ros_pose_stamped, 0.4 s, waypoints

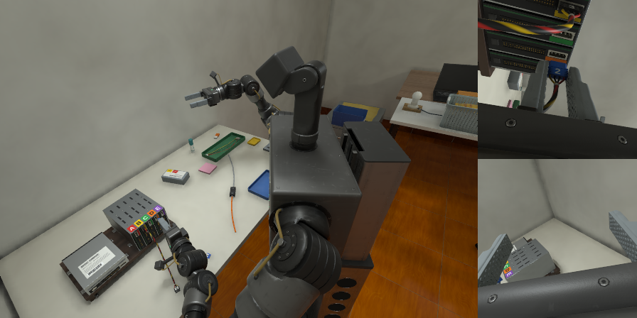R 482 -439 428, 88 48 -7, 47 -88 -7, 110. L 526 -11 125, 73 -68 0, 0 0 100, 22. Base. Camera 140 515 813, 12 -80 -59, -99 -11 -6
right_pose: {position: {x: 0.4821, y: -0.4387, z: 0.4277}, orientation: {x: -0.715, y: -0.154, z: -0.654, w: 0.192}}
right_gripper: {position: 0.1100}
left_pose: {position: {x: 0.5255, y: -0.0110, z: 0.1254}, orientation: {x: 0.648, y: 0.282, z: 0.282, w: 0.649}}
left_gripper: {position: 0.0219}
base: {forward: 0.0000, left: 0.0000, turn_left: 0.000}

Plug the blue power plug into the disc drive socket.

right_pose: {position: {x: 0.4812, y: -0.4376, z: 0.4287}, orientation: {x: -0.715, y: -0.154, z: -0.655, w: 0.191}}
left_pose: {position: {x: 0.5245, y: -0.0092, z: 0.1249}, orientation: {x: 0.648, y: 0.281, z: 0.282, w: 0.649}}
left_gripper: {position: 0.0000}
